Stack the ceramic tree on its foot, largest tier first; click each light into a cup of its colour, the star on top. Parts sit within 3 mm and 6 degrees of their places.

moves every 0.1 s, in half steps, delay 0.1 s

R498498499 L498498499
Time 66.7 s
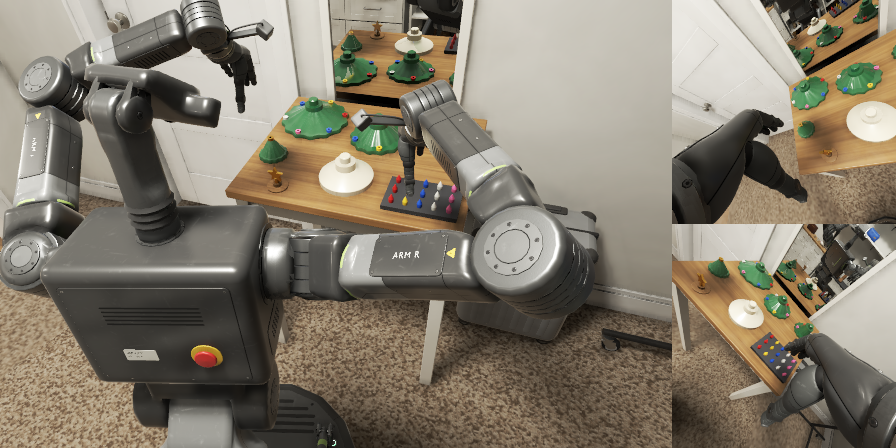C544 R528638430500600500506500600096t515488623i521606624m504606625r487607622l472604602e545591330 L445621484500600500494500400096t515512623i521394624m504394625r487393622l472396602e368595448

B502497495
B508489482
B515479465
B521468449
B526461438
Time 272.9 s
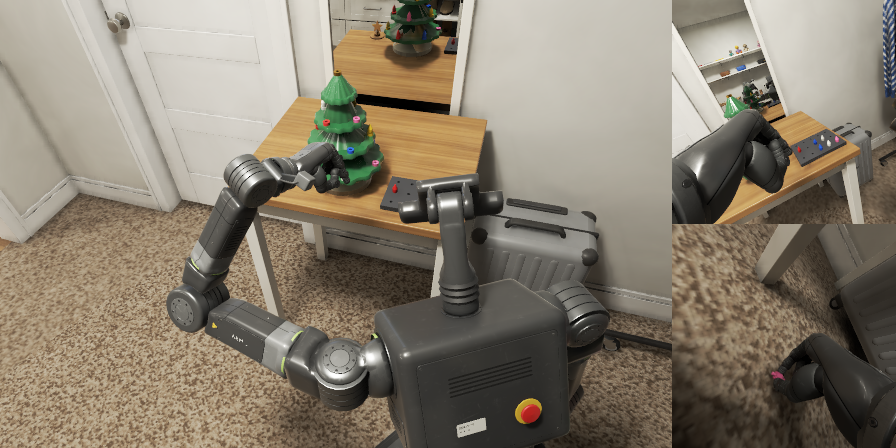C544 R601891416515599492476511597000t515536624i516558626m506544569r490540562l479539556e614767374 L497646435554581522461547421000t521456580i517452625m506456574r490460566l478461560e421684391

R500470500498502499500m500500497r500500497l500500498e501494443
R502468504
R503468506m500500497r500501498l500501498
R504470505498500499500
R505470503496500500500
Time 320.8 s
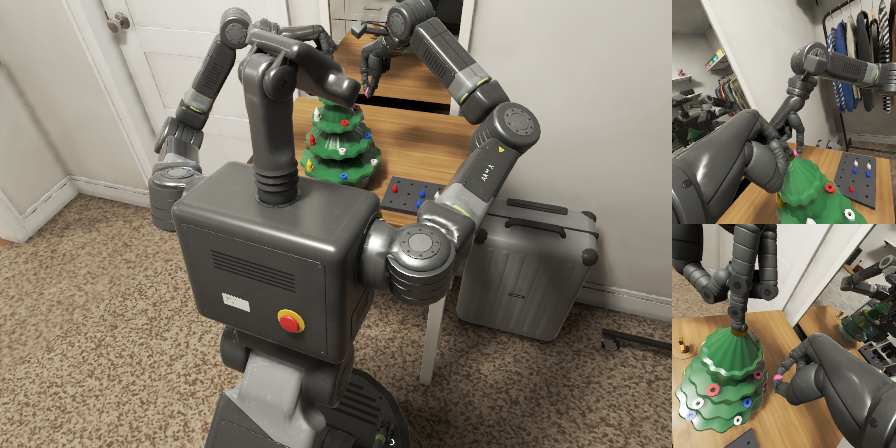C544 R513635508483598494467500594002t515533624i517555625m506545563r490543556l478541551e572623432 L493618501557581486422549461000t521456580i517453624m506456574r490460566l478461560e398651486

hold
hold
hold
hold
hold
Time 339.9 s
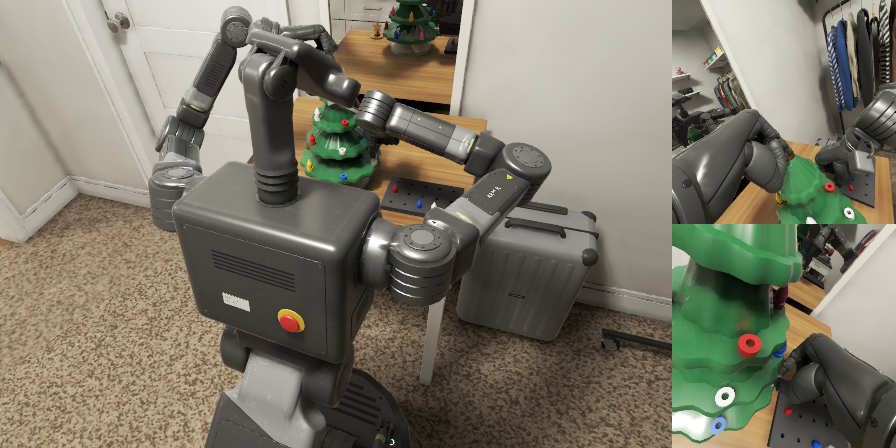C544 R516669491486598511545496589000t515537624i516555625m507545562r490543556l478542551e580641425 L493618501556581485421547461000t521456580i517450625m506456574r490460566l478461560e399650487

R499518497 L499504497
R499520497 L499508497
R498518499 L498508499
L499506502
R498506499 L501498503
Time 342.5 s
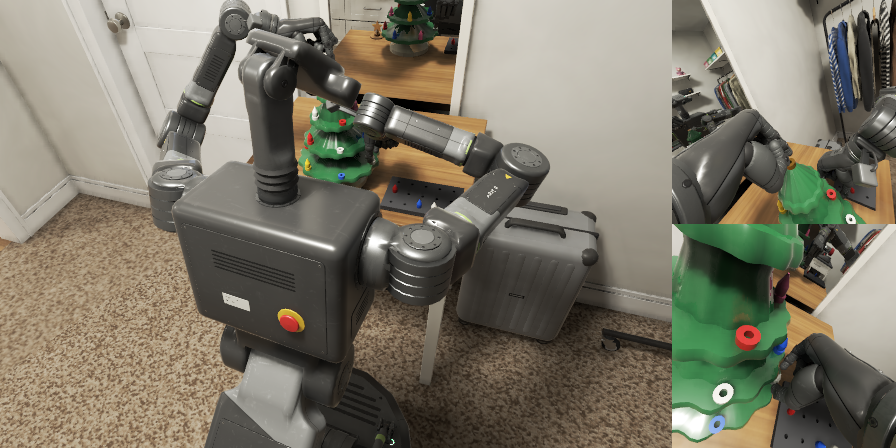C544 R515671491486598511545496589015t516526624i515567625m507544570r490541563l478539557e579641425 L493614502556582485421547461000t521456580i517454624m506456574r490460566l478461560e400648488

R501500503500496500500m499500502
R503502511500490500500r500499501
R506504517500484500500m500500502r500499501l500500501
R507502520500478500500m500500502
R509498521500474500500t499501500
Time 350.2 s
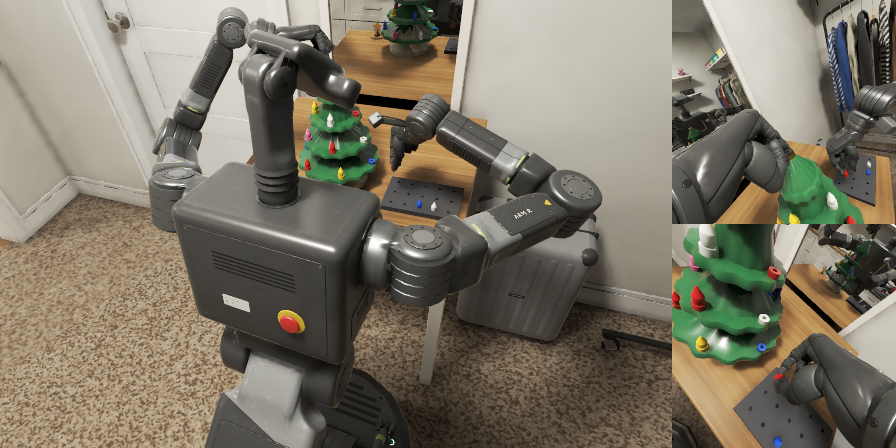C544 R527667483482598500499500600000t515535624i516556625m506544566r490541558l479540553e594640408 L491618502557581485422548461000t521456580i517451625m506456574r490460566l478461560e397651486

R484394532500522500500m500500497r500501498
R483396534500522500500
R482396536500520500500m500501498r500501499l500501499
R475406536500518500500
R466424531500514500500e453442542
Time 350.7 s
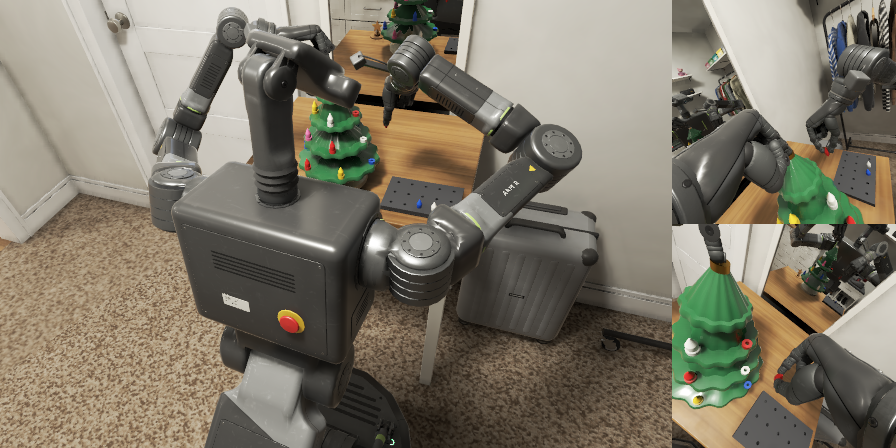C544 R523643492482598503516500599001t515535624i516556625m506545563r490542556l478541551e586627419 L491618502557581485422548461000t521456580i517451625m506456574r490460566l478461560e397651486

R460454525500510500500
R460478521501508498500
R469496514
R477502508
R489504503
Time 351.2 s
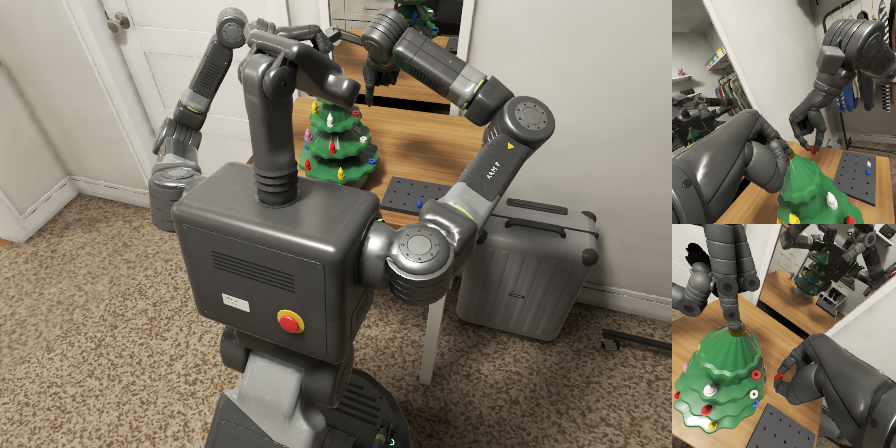C544 R513635497483599504523500597001t515535624i516556625m506545563r490542556l478541551e576618428 L491618502557581485422548461000t521456580i517451625m506456574r490460566l478461560e397651486

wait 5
Li499499500
Li499498500
hold
hold
R488500500501500503500 Li499498500
R476502502t503512496r499501500 Li499497500
R470504504
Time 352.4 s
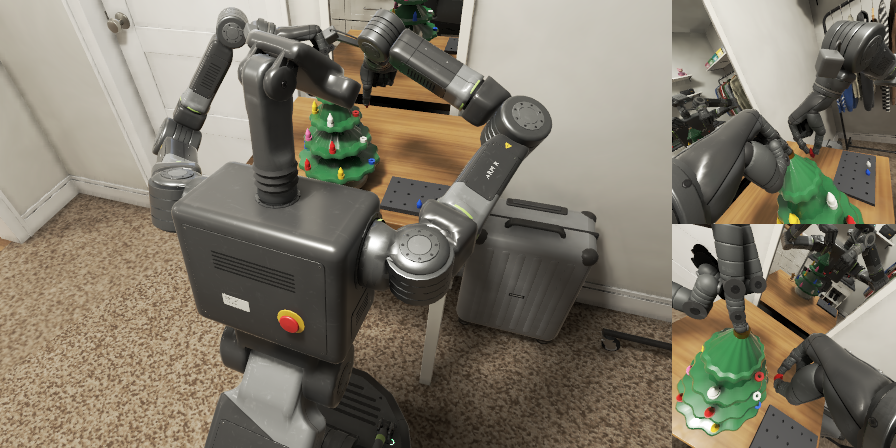C544 R512636498483598504523500597001t515535624i516556625m506545563r490542556l478541551e574618429 L491618502557581485422548461000t521456580i517451625m506456574r490460566l478461560e397651486

R473506503502500501500
R483508502
R490510501 Li499497500
R498510499
R499510497
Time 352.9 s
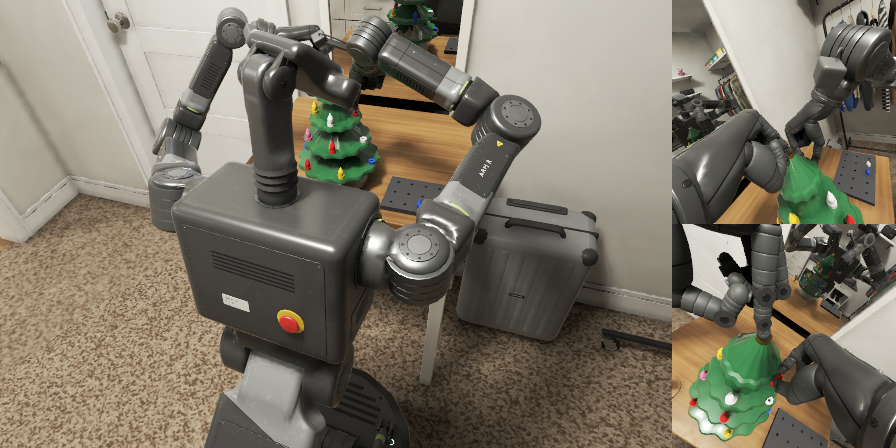C544 R506638499482598505523499597001t516535624i516556625m506545563r490543556l478541551e571619431 L491618502557581485422548461000t521456580i517450625m506456574r490460566l478461560e397651486

R501512498
R501514498 Li499497501
R501518498
R501524498 Li499498500
hold
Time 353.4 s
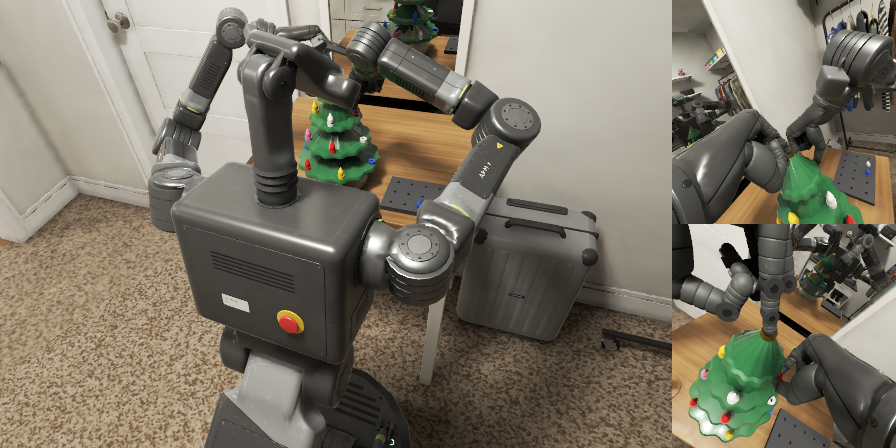C544 R505640499481598506523499597001t516535624i516556625m506545563r490543556l478541551e572621431 L491618502557581485422548461000t521456580i516447626m506456574r490460566l478461560e397651486

Li500501499
Rt500512496i502487495 Li500504498
R500520500 Li501506498
R500518500 Li501507498
R501510498 Li501508498
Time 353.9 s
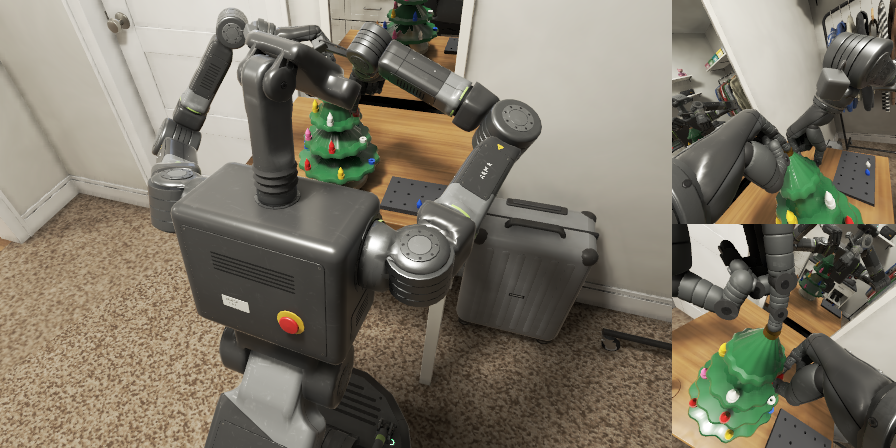C544 R506640499481598506523498597002t516535623i516557625m506545563r490543556l478541551e572621431 L491618501557581485422549461000t521456580i516444626m506456574r490460566l478461560e397651486

R501498498 Li501508498
R501492498 Li501508498
R501488498e499486497 L505514499498500503500i501508498
R509482496
R517480494 Li501507498
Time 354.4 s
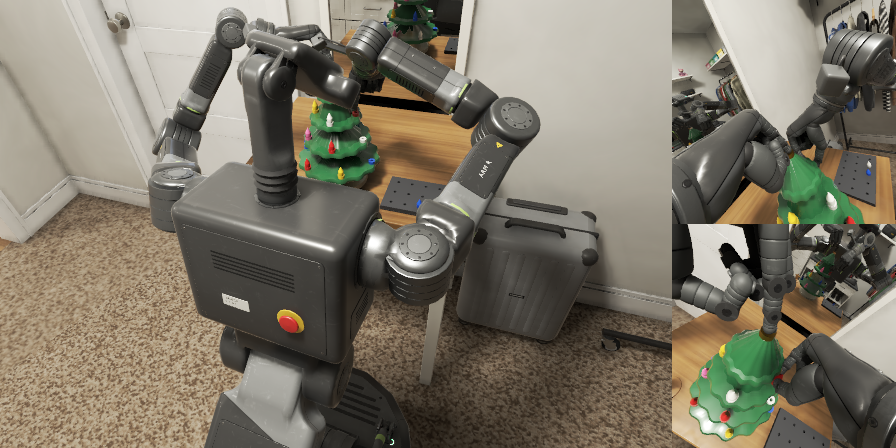C544 R506638499482598505523499597001t515535623i517556625m506545563r490543556l478541551e572619431 L491618502557580485422549461000t521456580i517449625m506456574r490460566l478461560e397651486

R526484492 Li501508497
R528490491 Li501509497
R526494492
R520498493
Li501509497
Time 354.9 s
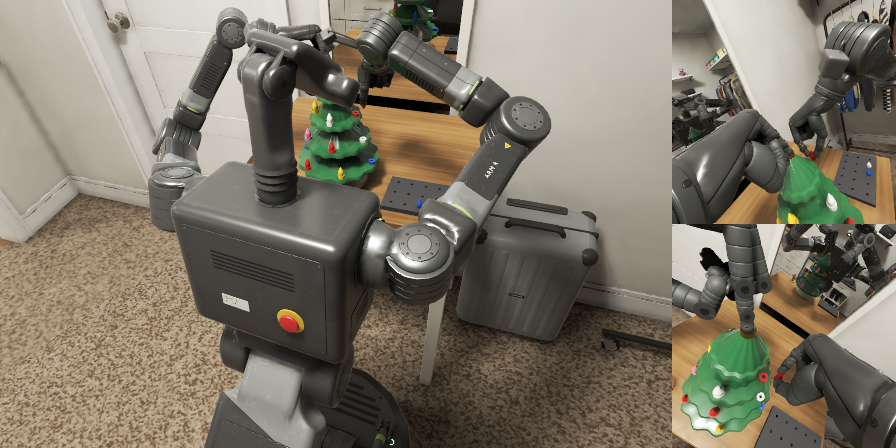C544 R511636497482598505523499597001t515535623i517556625m506545563r490543556l478541551e575619428 L491618502557581485422549461000t521456580i517451625m506456574r490460566l478461560e397651486

hold
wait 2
Li502509497
R501498498t502513496
hold
hold
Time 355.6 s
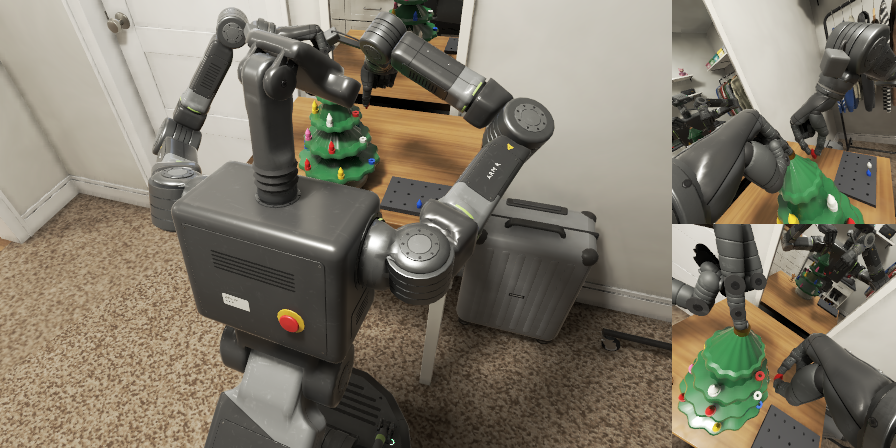C544 R512636497482598505523499597001t515535623i517556625m506545563r490543556l478541551e576619428 L491618502557581485422549461000t521456580i518452625m506456574r490460566l478461560e397651486

Li500507497
L502512497
R490500501502500501500
R479502504 Li501507497
R472504505503500499500 Li500504498
R472506505504500500500
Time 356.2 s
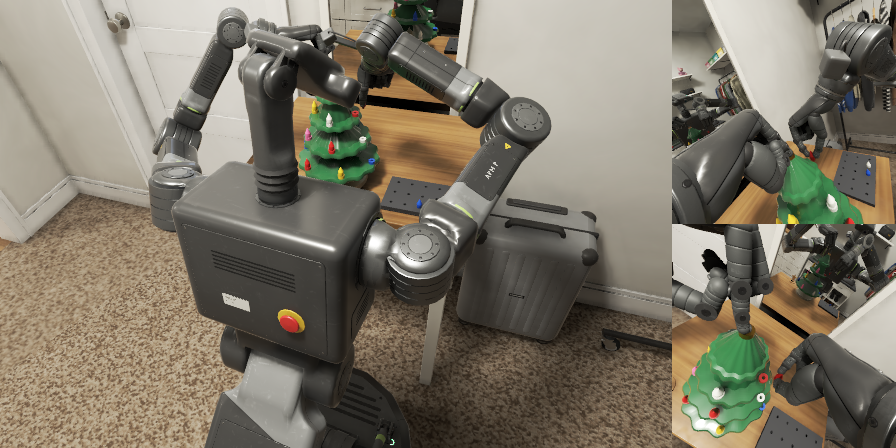C544 R509636498481598506523498597001t515535623i517556625m506545563r490543556l478541551e573619429 L491618502557581485422548461000t521457580i518455623m506456574r490460566l478461560e397651486

R478506501504500500500 Li500503499
R488508500
R496508500 Li500503499
R498510499 Li500503498
R501512498
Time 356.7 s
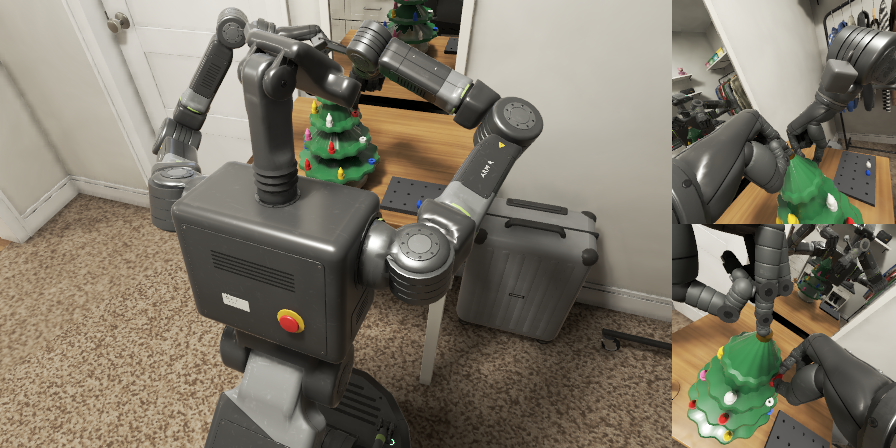C544 R506639499481598508523496597001t515535623i517556625m506545563r490543556l478541551e572620431 L491618502557581485422548461000t521456580i517454624m506456574r490460566l478461560e397651486

R501514498
R501516498 Li500502499
R501518498
R501518498
hold
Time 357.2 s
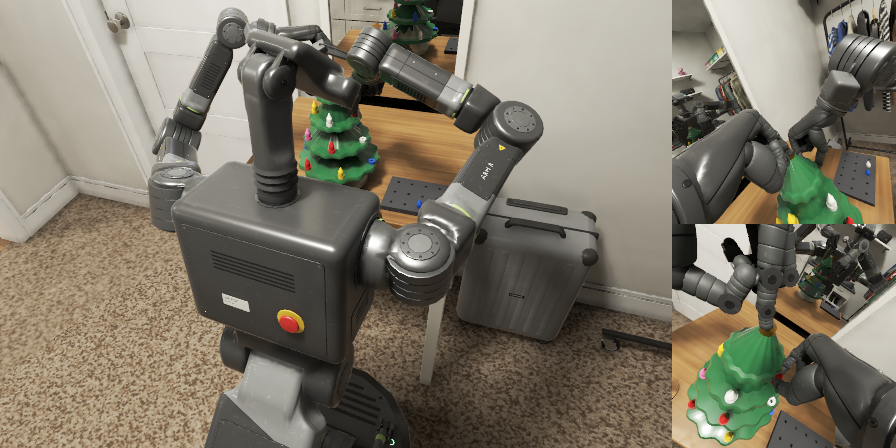C544 R506641499481598509523496597001t516535623i517556625m506545563r490543556l478541551e573622431 L491618502557581485422548461000t521456580i517454624m506456574r490460566l478461560e397651486

Li500501499
hold
Rt502511497i501490496 Li499500500
R501506498t501504499i501496499 L504506498
R501500498t500499500i500501500 L504498498i499499500
R501498498t500499500 L504490498
Rt500498500i500502500 L502484497i499498500
R508494493t500498500i500502500 L502480497i499498500
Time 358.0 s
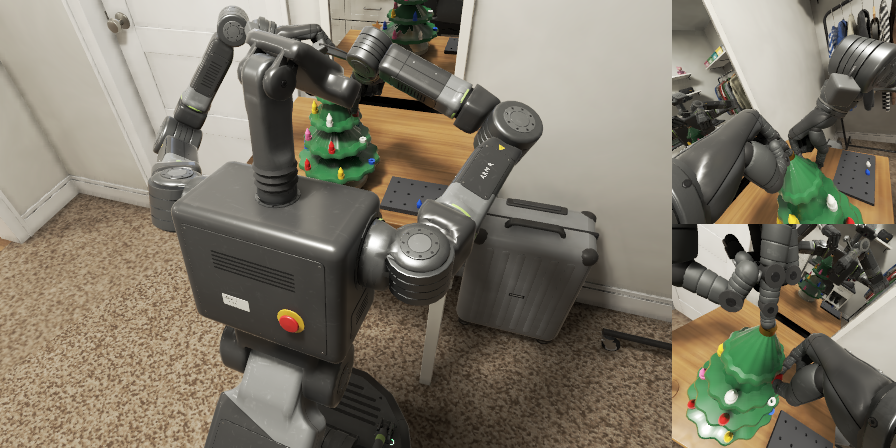C544 R506641499481598508523496597004t516533624i517558625m506545563r490543556l478541551e573622431 L491617502556581485421547461000t521456580i518454624m506456574r490460566l478461560e398650487

R518488489t500496500i499505500m500500501 L503480499i500498501
R534480485t500495500i499507500m500501504r500500503l501498503e523490481 L504484500
R546480480m500498506r500499504l501498505e532490472
R556492470t499498500i499504500m500498508r500498507l500499504
R563510458m500499504r500499504l500500502
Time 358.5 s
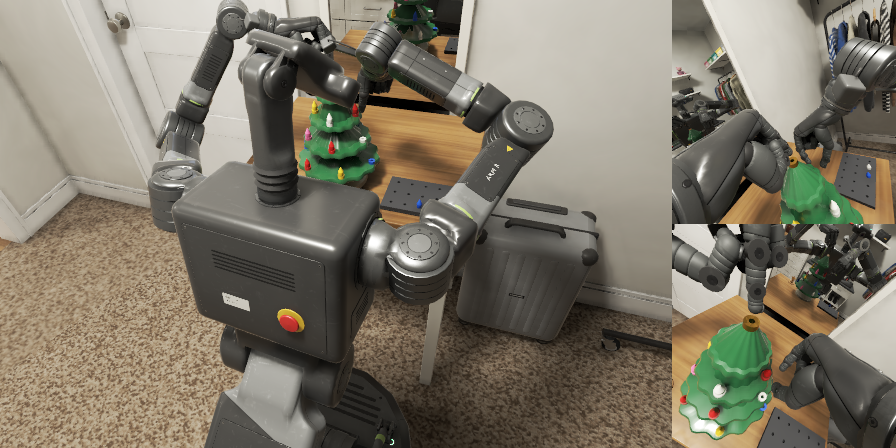C544 R513638496481598508523496597013t516527624i516565625m506544567r490542559l479539554e579621425 L492614503556581485421547461000t521456580i518453624m506456574r490460566l478461560e399648488

R568532447498500499500m500501503r500500503l500500502
R566550441497502498500m500500502r500500502
R561562438m500499503r500500502 L501498498
R559566437m500499503l501500502 L501498498
R557568438497500501500r500500501
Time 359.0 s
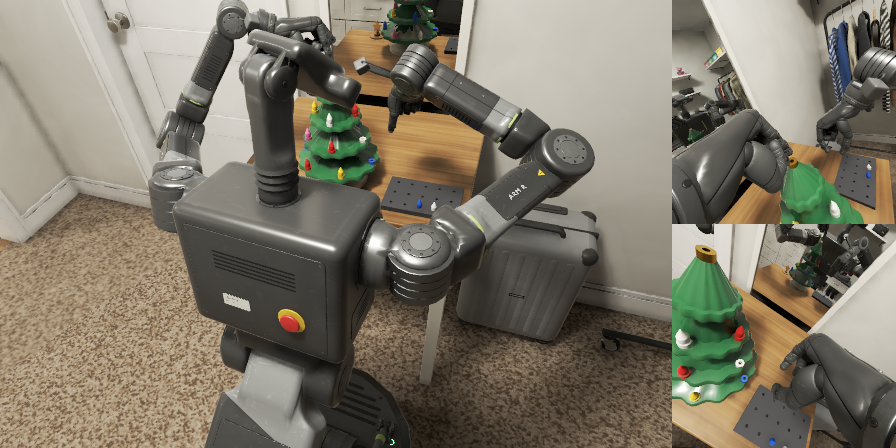C544 R528648484482598507524497597013t515527624i515567625m507543572r490541564l478539557e591628412 L492614503556581485421547461000t521456580i518453624m506456574r490460566l478461560e399648488

R557568438496500500500r500499501e547534411
R556568440l500500501
R556568440r500499501l500500501
R551570444498500499500
R544570452
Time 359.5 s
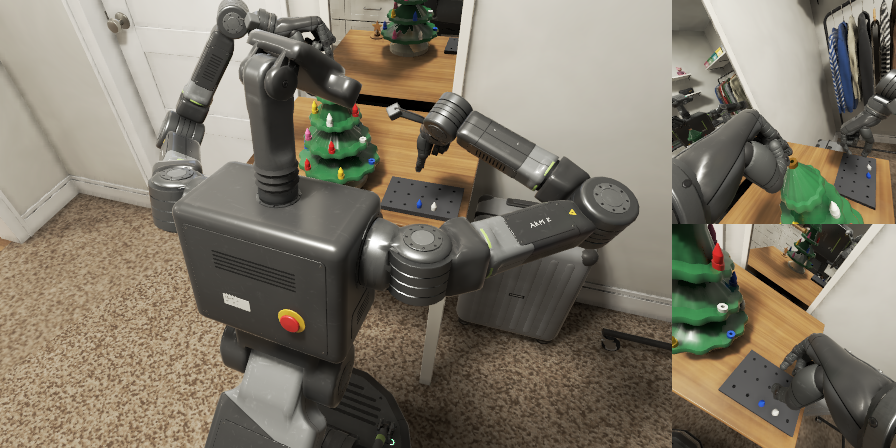C544 R543666469482598505524499597013t515527624i515567625m507543574r490540565l478539559e602638390 L492614503556581485421547461000t521456580i518453624m506456574r490460566l478461560e399648488

R533564463498500499500
R521554475
R510542487
R501532494
R499518497
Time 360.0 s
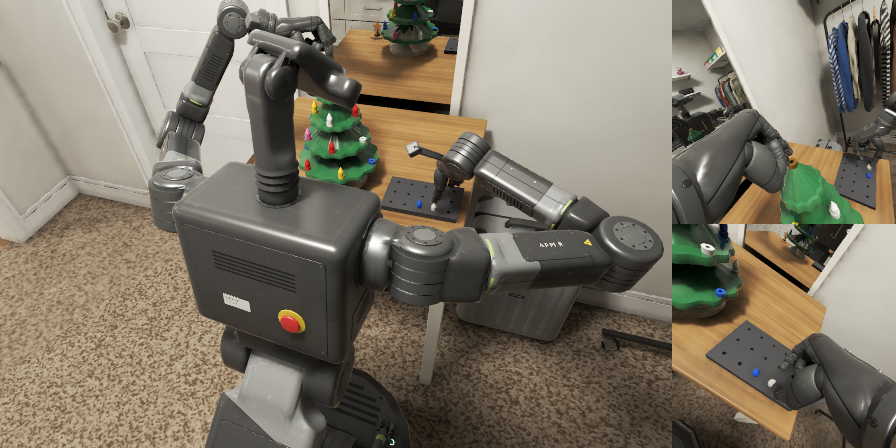C544 R550681460483598504524500597013t515527624i515567625m507543574r490540566l478539559e605643374 L492614503556581485421547461000t521456580i518453624m506456574r490460566l478461560e399648488

hold
hold
hold
R498512499t500503500i500497500 L498506499
R497524501498502499500i500496500 L497514498
R497526501i500496500 L497516498
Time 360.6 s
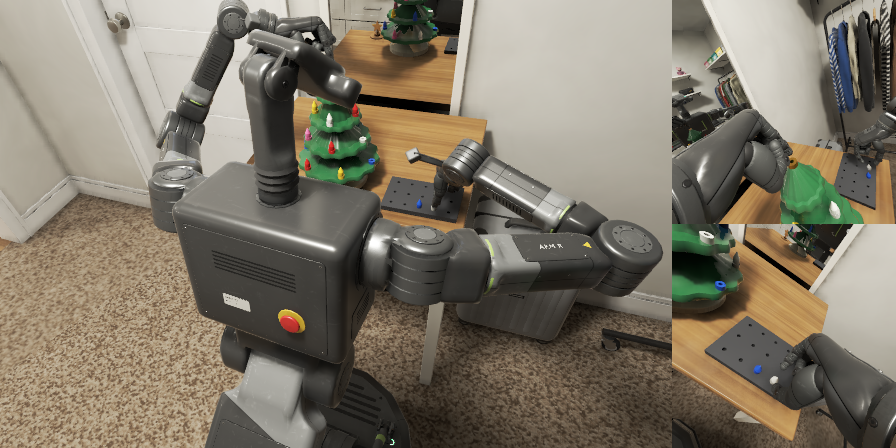C544 R550684460483598505524500597012t515527624i515566625m507543574r490540566l478539559e605645374 L492614503556581485421547461000t521456580i518453624m506456574r490460566l478461560e399648488

R500516500t500503500i500496500 L499512497
R501508498i501496500 L499510497
Ri501496500 L498510496
Rt500502500i501496500 L498512496
R498498499t500503500i500496500 L498514496
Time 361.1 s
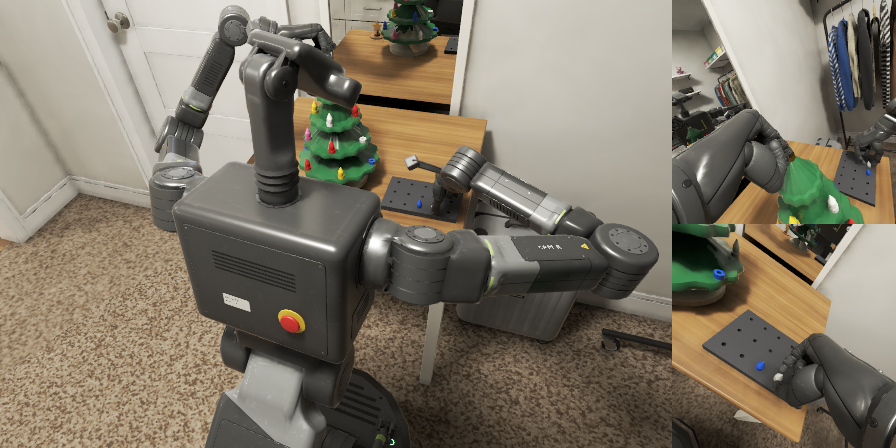C544 R551689460483599504525500597005t515532624i516560625m507543574r490540566l478539559e604646374 L492617502556581485421547461000t521456580i518452625m506456574r490460566l478461560e398650487

Ri500496500 L498514499
R498498499t500503501i499500500
R498492499t500503499i500495498 L503514499i500504499
R498482499t501508497i502490496m500500497r500500497l501500498
R499472502t501512495i502485494e502484504 Li500505498
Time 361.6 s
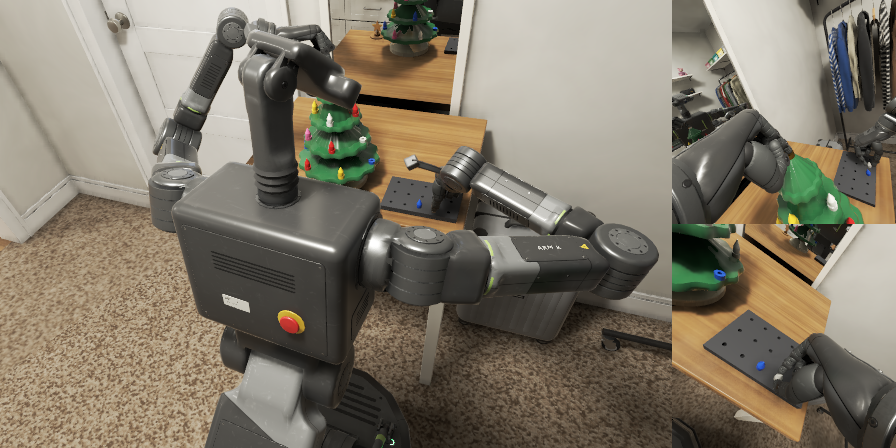C544 R550688460483599504525501597002t515534625i516558626m507543574r490540566l478539559e604646374 L491618502557581485422548461000t521456580i517449625m506456574r490460566l478461560e397651486

R495462504i502487495m500500497r500500497l501500497e501482510
R489448512500504500500t501512496m500500497r500500497e500480528
R475434523500506500500m500500497l501500498 Li501508497
R460426537500510500500m500500497r500500497l500500498 Li501509497
R449420549500512500500m500500497l500500498 Li501510497
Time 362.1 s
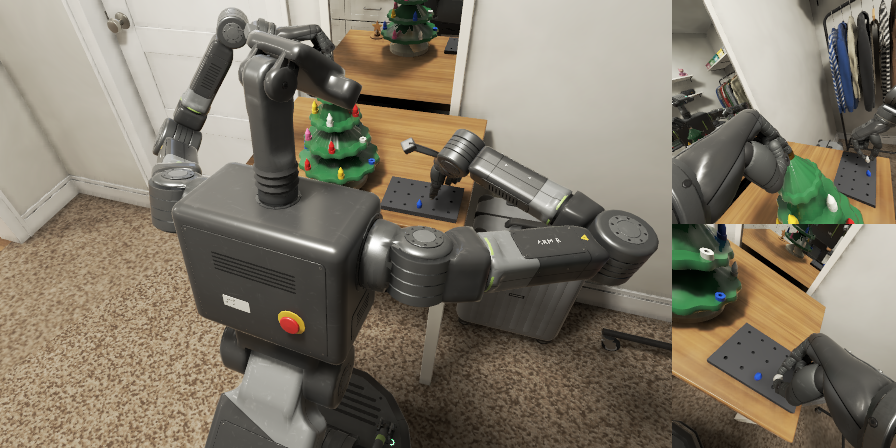C544 R548678462483598504527500596000t515534623i516555625m507543569r490540562l479539556e604642380 L491618502557581485422549461000t521456580i517449625m506456574r490460566l478461560e397651486

R442420557500514500500m500500497r500501497l500500498 Li501509497
R439424557500516500500 Li501507498
R436428558500516500500m500500497r500501498l500501498e446452605 Li501505498
R434432559501516498500
R433446556501514498500m500501498r500501498 Li500504499
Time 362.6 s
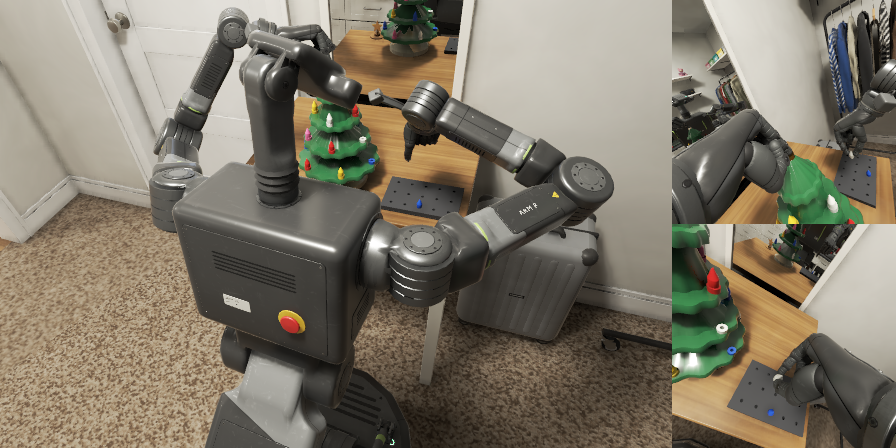C544 R534658476483598506539501592000t515534623i516555625m507544566r490541558l479540553e595633407 L491618502557581485422549461000t521456580i517452625m506456574r490460566l478461560e397651486

R433462552500512500500
R441480542500508500500i502488496m500501499r500501499l500501499
R454494531 Li500505498
R467504520502502501500
R479506513502502501500t501513496r499501499 Li501507498
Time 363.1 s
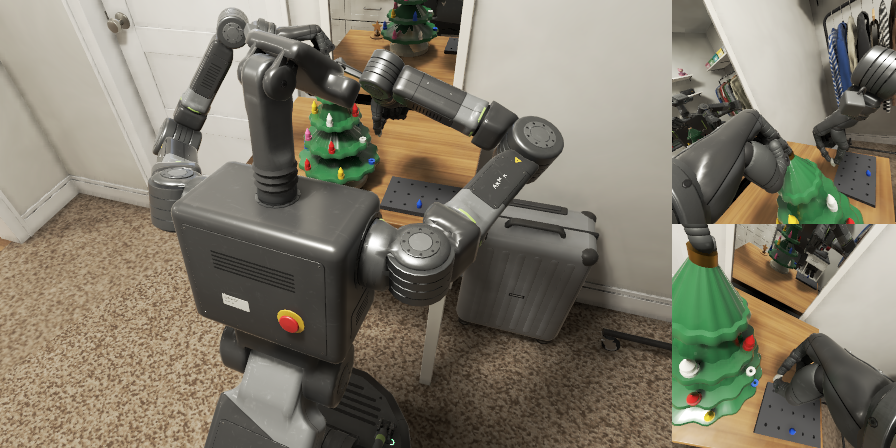C544 R518650489485599507547501588001t515534623i516555625m507545563r490542556l478541551e580626425 L491618502557581485422549461000t521456580i517451625m506456574r490460566l478461560e397651486

R488504505
hold
hold
Li501508497
hold
Li501509497
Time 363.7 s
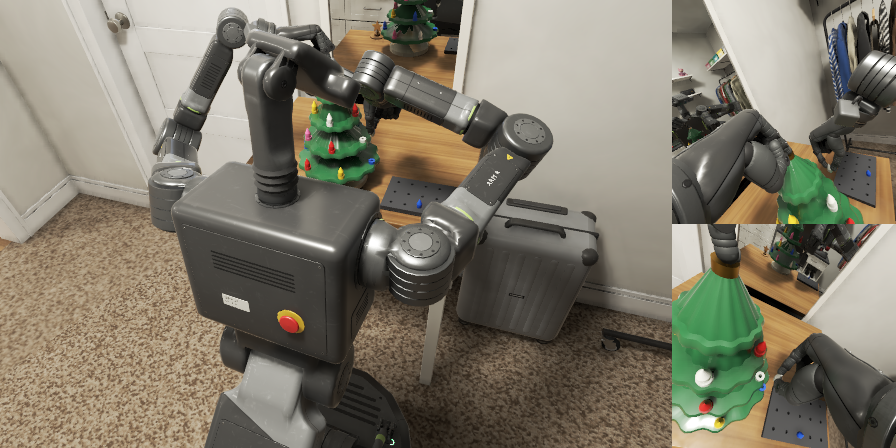C544 R515651490485598508548500588000t515535623i516556625m507545563r489543556l478541551e577627428 L491618502558580485422549461000t521456580i517450625m506456574r490460566l478461560e397651486

hold
Li501510496
hold
Li501508497
Li501506498
R498498499
R488500505
R478502510502500501500 Li501508497
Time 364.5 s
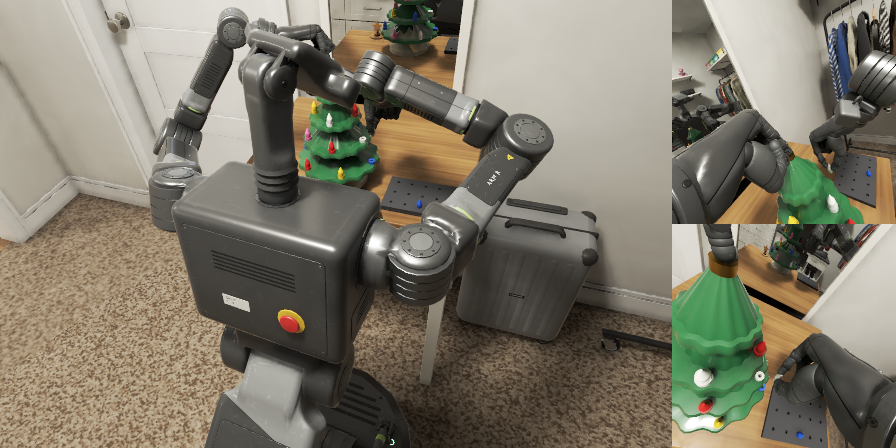C544 R515651490485598508548500588000t515535623i516556625m507545563r489543556l478541551e577627428 L491618502557580485422549461000t521456580i517451625m506456574r490460566l478461560e397651486

R474506513503500502500e483498513
R478508510
R484508507
R491508504502500501500 Li502510496
R497508501
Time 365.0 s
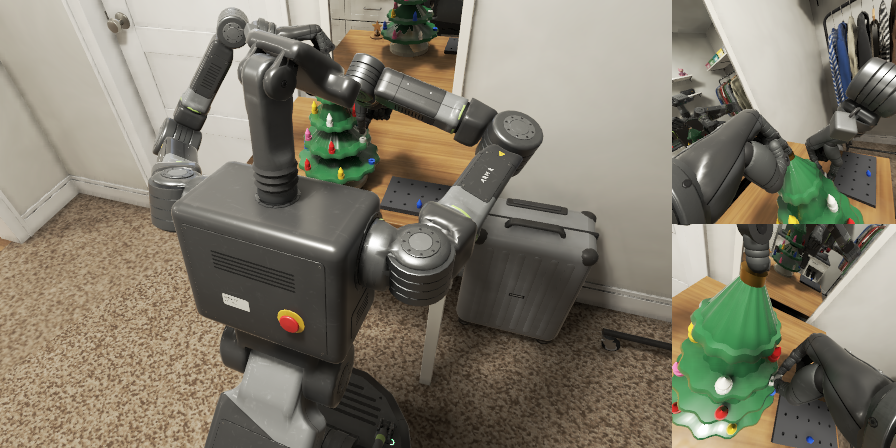C544 R510653493484598509548499588000t515535623i516556625m507545563r489543556l478541551e574627431 L491618502558580485422549461000t521456580i517451625m506456574r490460566l478461560e397651486

R501510498
R501512498
R501514498 Li501511495
R499516497
R501518498
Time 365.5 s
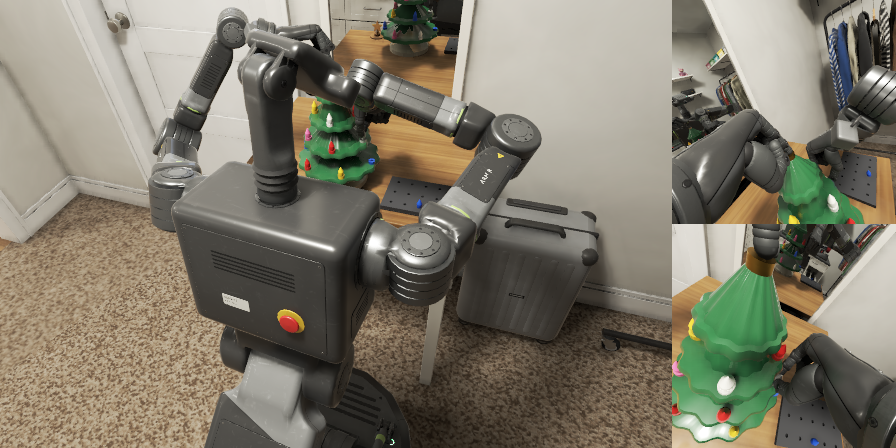C544 R510656494483598511548499588001t515535623i516556625m507545563r489543556l478541551e574629431 L491617502558580485422549461000t521456580i517450625m506456574r490460566l478461560e397651486

R500516500t502513496i502487495 Li503514494
hold
hold
R501504498t501506498i501493498
R500500500t501500500i500500501
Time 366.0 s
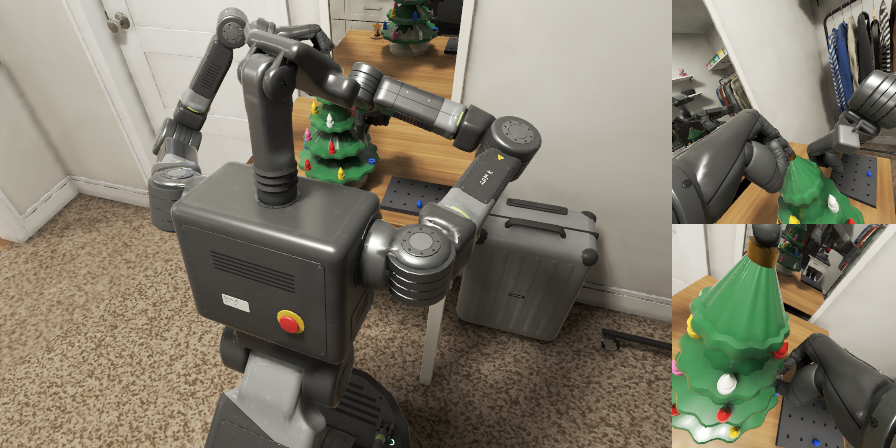C544 R510657494483598511548499588001t515535623i516556625m507545563r489543556l478541551e574630430 L491617502558580485422549461000t521456580i518452624m506456574r490460566l478461560e397651486

R500500500t500499500i500501500
R501500498t500499500i500502500 L504516498
R508494493t500498500i500502499
R519486488t500498500i499503500 L504516498
R533480480t500493500i499509499m500498503r500500503l500500502 Li501512495
